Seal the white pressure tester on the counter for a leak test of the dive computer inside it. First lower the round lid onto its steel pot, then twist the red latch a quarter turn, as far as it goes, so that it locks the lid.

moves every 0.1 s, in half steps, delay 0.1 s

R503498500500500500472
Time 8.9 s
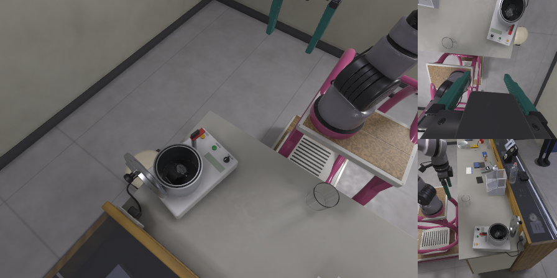C561 R542582354500600500419500559080e635524383

R494502494
R480506486500502500500
R462514473
R445520462500504500500
R429526452500504500500
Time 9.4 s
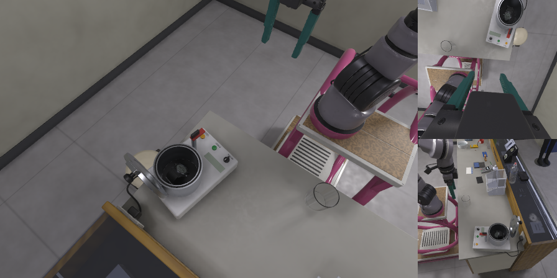C561 R536584350500600500420500560052e630523381

R417530442499506501500
R411532439499506501500
R410534438500506503500
R410534438500506503500
R410532438499506501500
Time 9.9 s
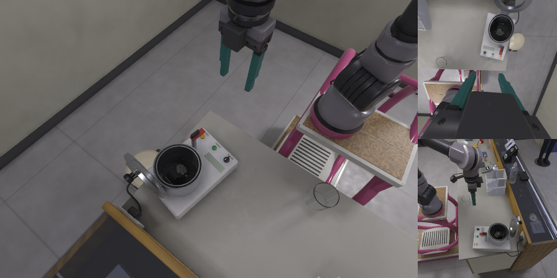C561 R512593334500600500423500564052e607523367

R410532438499506501500
R410532438499506501500
R410532438499506501500
R410534438500506503500
R410534438500506503500
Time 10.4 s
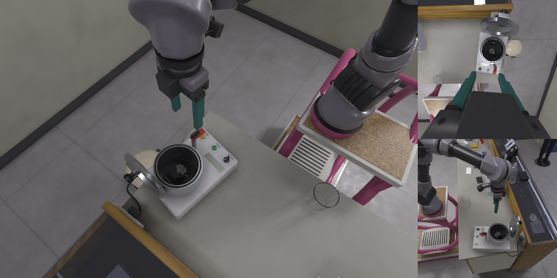C561 R487603318501600500427500569052e581530351

R411532436499506501500
R418528443499506501500
R428526450499506501500
R443520460
R459514470500502500500
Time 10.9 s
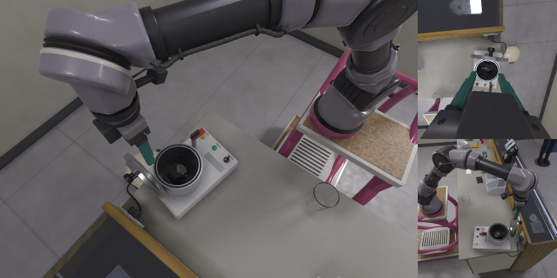C561 R465611302501600500431500572052e557547338

R475506480
R487502490500502503500
R497498497
hold
hold
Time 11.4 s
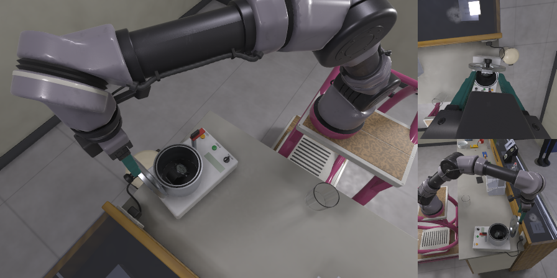C561 R459613298500600500432500573052e550554334

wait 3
R504494501
R506492500
R506494500
hold
hold
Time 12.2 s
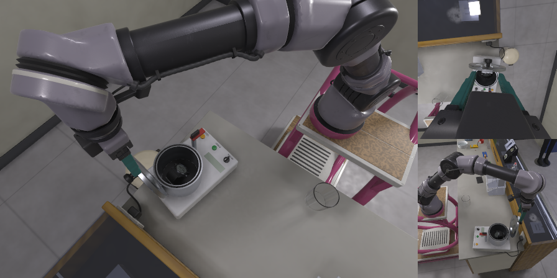C561 R460613298500600500432500573052e550554334

R497506494
R489518489
R487534487
R492544489
R496550490
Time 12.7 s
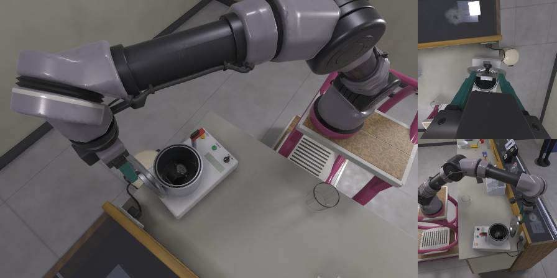C561 R457619296500600500432500573052e548557333

R499552496500500500488
R500542500
R503532500
R503522500
R504512501
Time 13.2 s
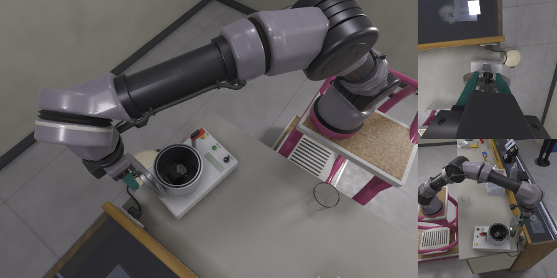C561 R456631295500600500432500573040e546559331

R504502501
hold
hold
R503498500500500500480
hold
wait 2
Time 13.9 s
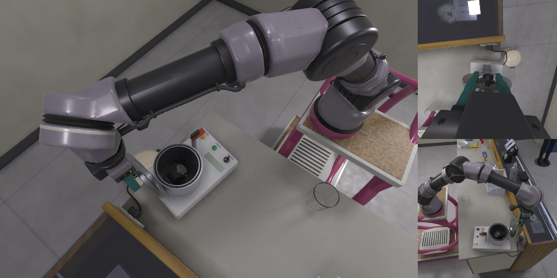C561 R456632295500600500432500573040e546560331

R506496497
hold
R506496497500500500495
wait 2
R513492504
R520490511
R533486521
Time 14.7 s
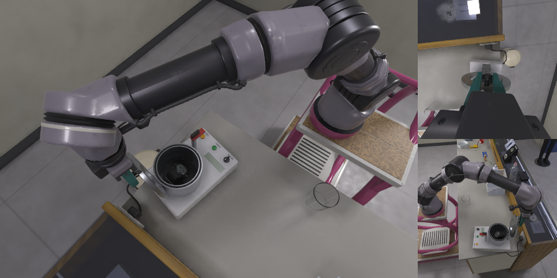C561 R457632297500600501432499573024e547559332

R544486533
R555490544
R562496551
R566506555499500499500
R569516555
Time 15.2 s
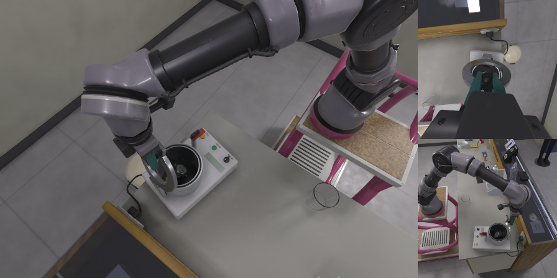C561 R469631307499600500432499573024e557547338

R566530555
R562538551
R555546544
R548550537
R540550528
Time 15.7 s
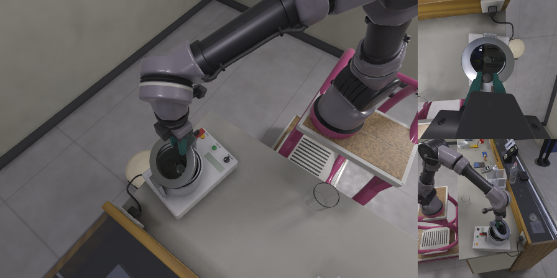C561 R483642321499600500432500573024e568538346

R531548523
R524542516
R518534510
R514526506
R511520503
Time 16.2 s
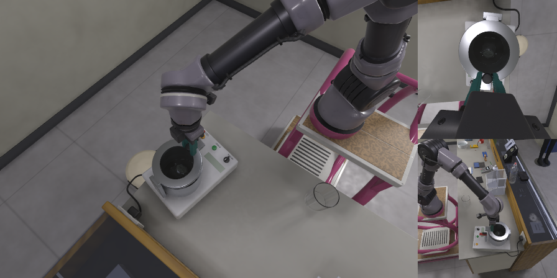C561 R489654326500600500432500573024e568537347

R510512501
R507506501
R506504500
hold
R506500500
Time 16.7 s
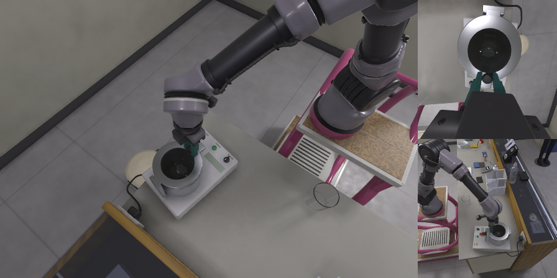C561 R489658326500600500432500573024e567538346

hold
R506500500
hold
R506500500
hold
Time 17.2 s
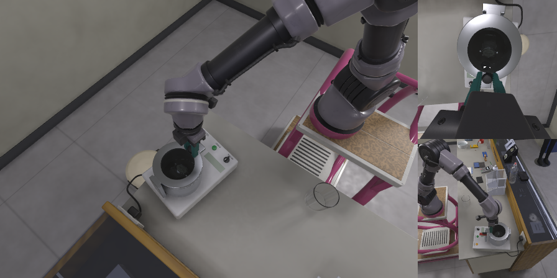C561 R489659327500600500432500573024e566538346

R504498499
R504500499500500500512
hold
hold
hold
hold
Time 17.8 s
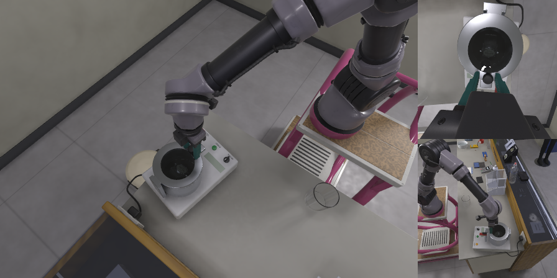C561 R490659326500600500432500573036e566538346

R503496500
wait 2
R503490500
R504482501
R503474503
R503468506
R504468516
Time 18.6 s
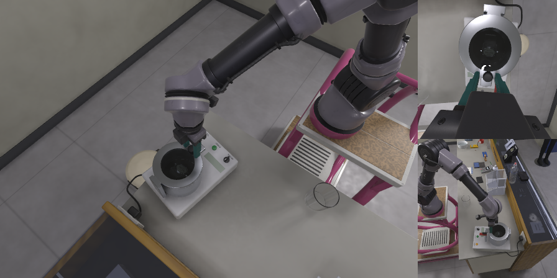C561 R490656327500600500432500573036e568538347

R507472527
R510482538
R510494544500500500490
R508508540
R507522533
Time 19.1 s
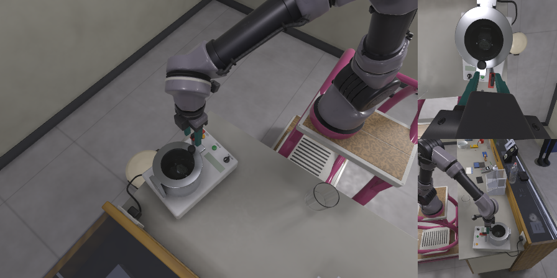C561 R491651334500600500432500573036e571535351

R506526520
R504522507
R504512501
hold
R503496500
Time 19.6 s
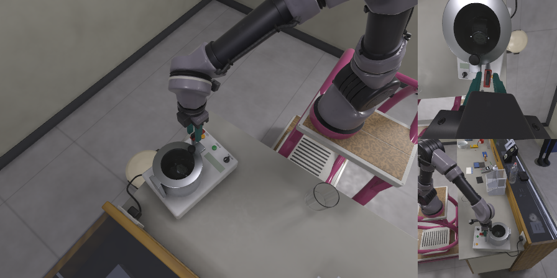C561 R491657339500600500432500573026e569536352

R503496500500500500474
R503498500
hold
hold
hold
hold
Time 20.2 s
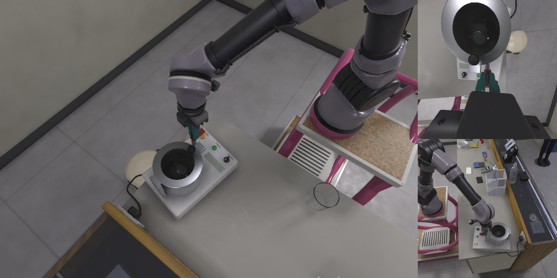C561 R491657339500600500432500573008e569536352

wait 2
R504498499500518500500
R504498499500538500500
R504498499500562500500
R504498499500584500500
R504498499500596500500
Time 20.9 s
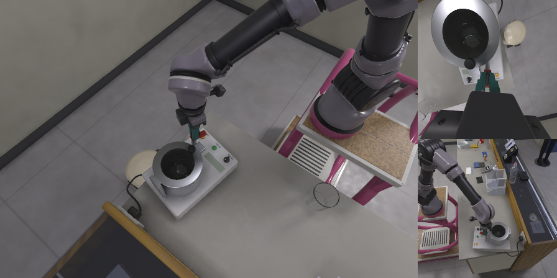C561 R491657339500600500461500592008e569536350

R504498499500600500500
R503498500500602500500
R504498501500598500500
R504498501500584500500
R504498501501570499500
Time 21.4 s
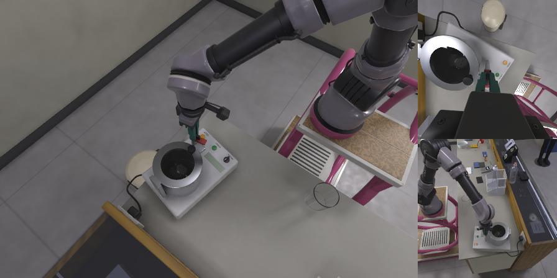C561 R491657339500600500541500591008e571537342

R504498501501552499500
R506498503500536500522
R504498504500520500500
R504498504501508499500
R504498504500504500500
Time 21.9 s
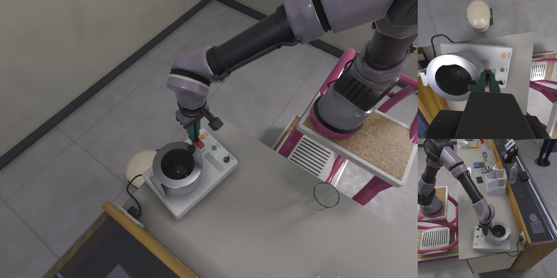C561 R491657338500600500576500566008e571538338

hold
R503496500
hold
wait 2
R503484500500500500514
R503466500500500500530
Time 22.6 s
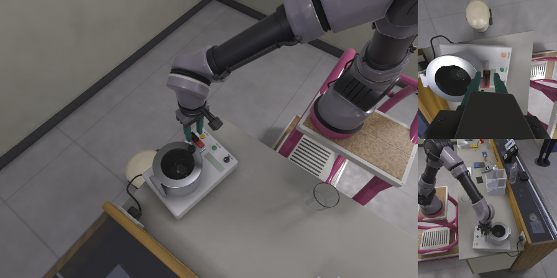C561 R491657339500600500577500564030e571538338

R506444503
R508426506
R516412510
R520410514
R525420520
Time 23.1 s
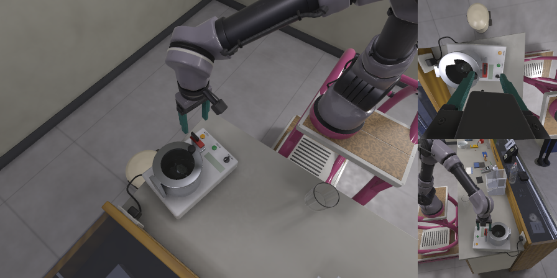C561 R493640340500600500577500564060e579533343

R524438521
R520458517
R514476511
R508488503
hold
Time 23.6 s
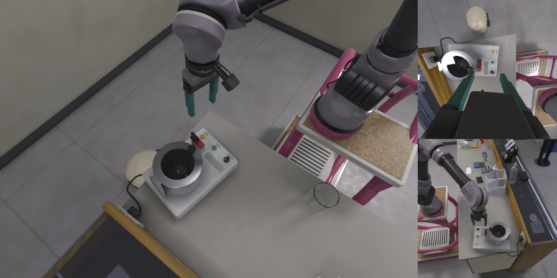C561 R497628345500600500577500564060e588529350

hold
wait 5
R504496501
hold
hold
R503498500
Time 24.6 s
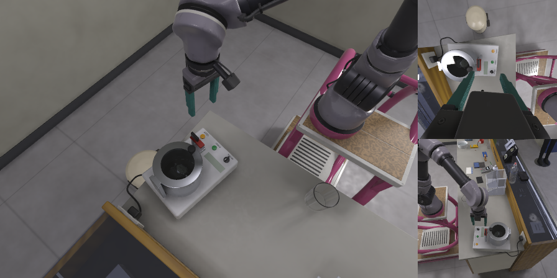C561 R497628344500600500577500564060e588528350

hold
hold
hold
hold
hold
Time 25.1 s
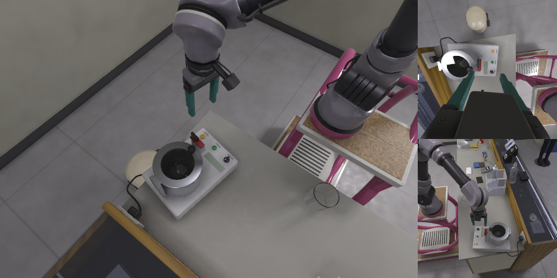C561 R497628344500600500577500564060e588528350

hold
hold
hold
hold
hold
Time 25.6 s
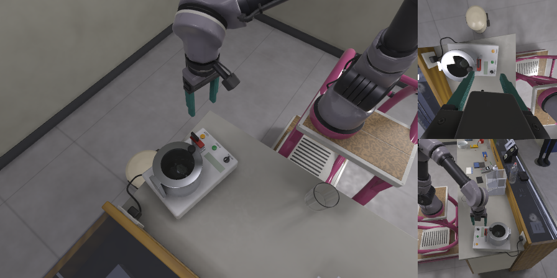C561 R497628344500600500577500564060e588528350

done
